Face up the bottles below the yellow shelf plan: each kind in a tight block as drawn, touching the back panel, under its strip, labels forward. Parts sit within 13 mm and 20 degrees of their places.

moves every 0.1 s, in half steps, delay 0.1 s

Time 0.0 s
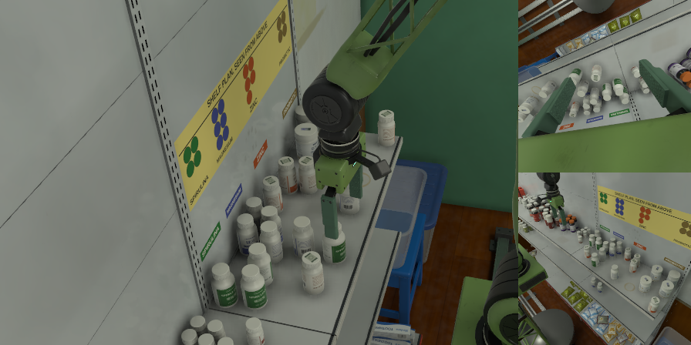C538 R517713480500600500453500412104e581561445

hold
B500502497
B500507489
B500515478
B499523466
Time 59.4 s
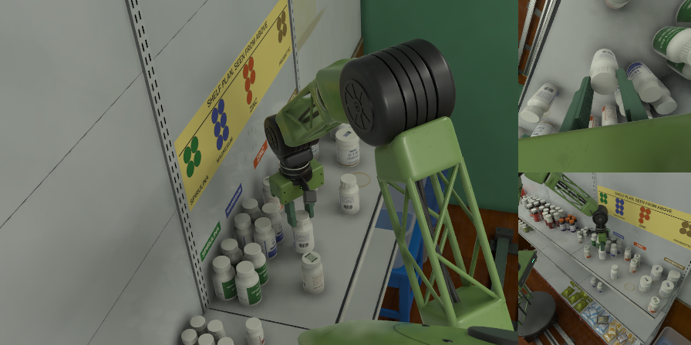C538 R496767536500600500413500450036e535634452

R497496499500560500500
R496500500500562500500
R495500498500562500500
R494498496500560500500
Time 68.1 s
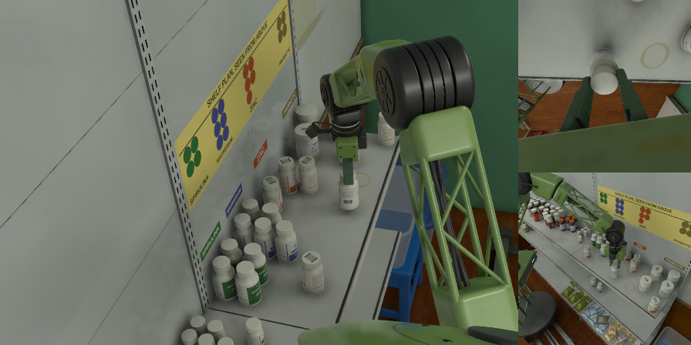C538 R526767570500600500503500600036e548644473

R488494492500438500500
R486498489500438500500
R484500488500438500500
R482500488500438500500
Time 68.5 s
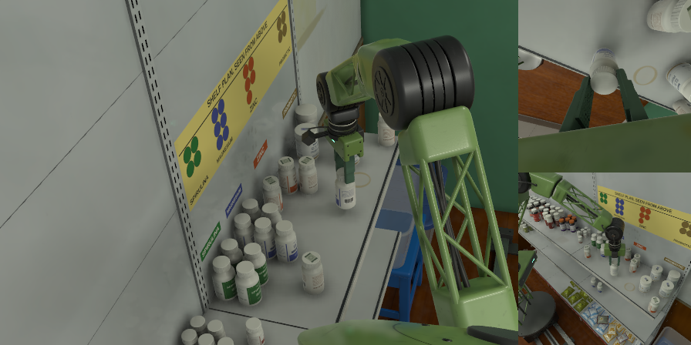C538 R524766568500600500460500592036e547643471

R481500487500438500500
R477498484500438500500
R475500483500436500500
R472500482500436500500
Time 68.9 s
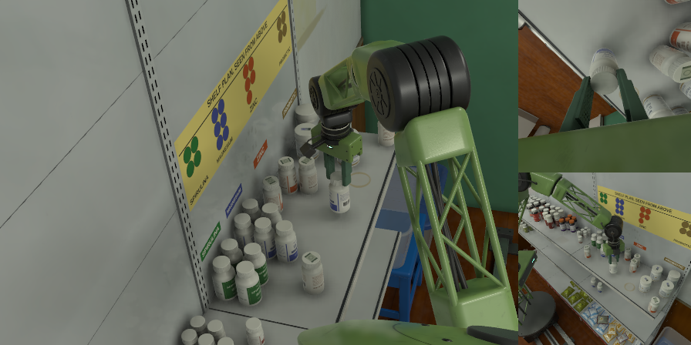C538 R520766565500600500423500564036e545642469

R471500480498438501500
R471498478498438501500
R469500479500438500500
R466500478500438500500
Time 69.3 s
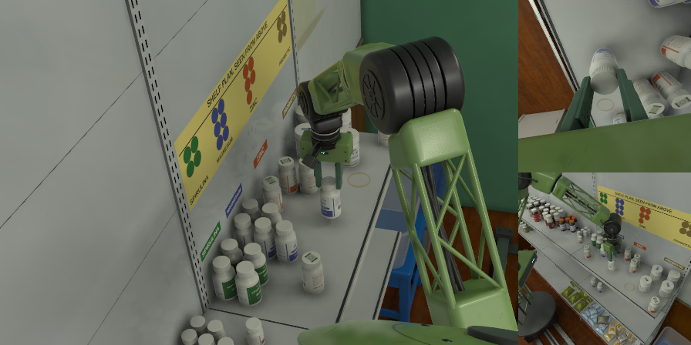C538 R513766561500600499403500522036e542641467

R468498477500438500500
R470498476500436500500
R468498477500436500500
R469500479500438500500
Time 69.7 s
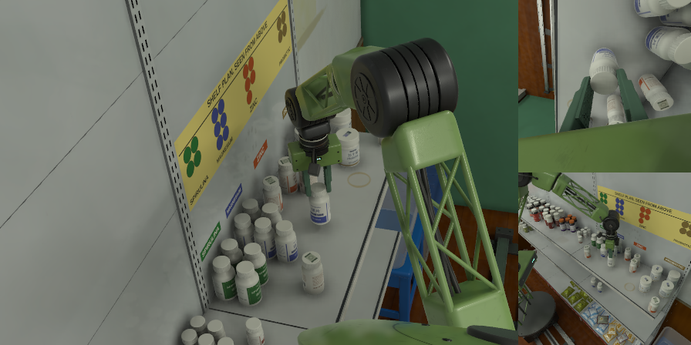C538 R507766556500600500403500476036e539640464

R471500480500438500500
R471500480498438501500
R474500481498438501500
R477500484500436500500
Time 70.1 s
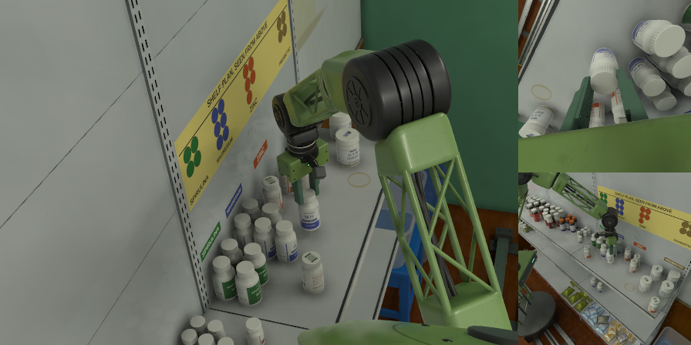C538 R500766552500600500424500435036e536639462

R478498486501436502500
R479500487500438500500
R484500489500438500500
R487500490500438500500
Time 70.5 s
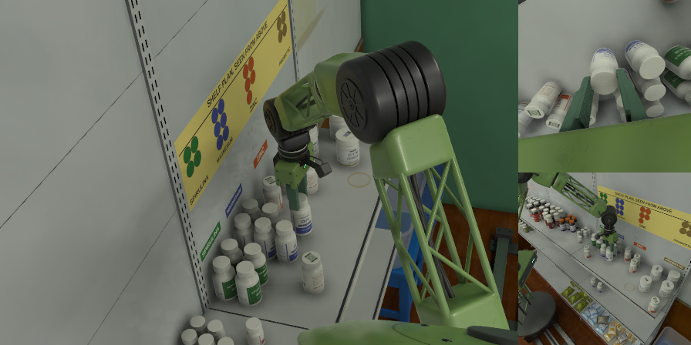C538 R495766548500600500462500407036e533639460

R490498491500438500500
R489500494500442500500
R491500495500448500500
R494502496500462500500
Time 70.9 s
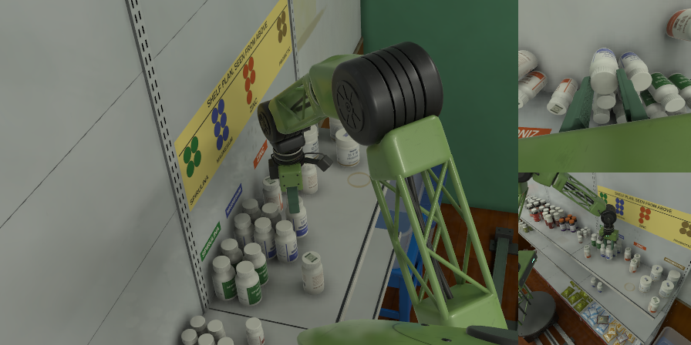C538 R493766547500600500506500400036e532638459

R497502497500478500500
R499502498500490500500
hold
hold
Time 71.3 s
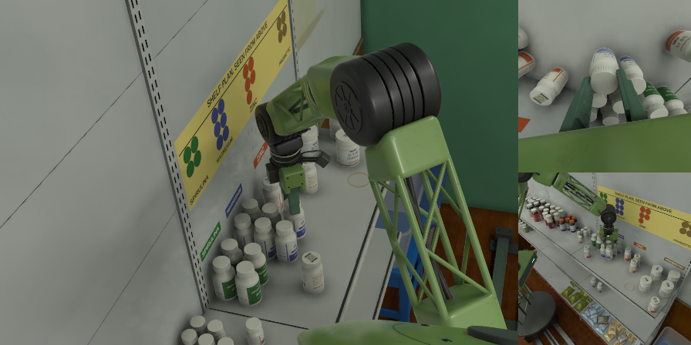C538 R492766546500600500526500403036e532639459

hold
R500508500
R497518499
R495524498
R495522498
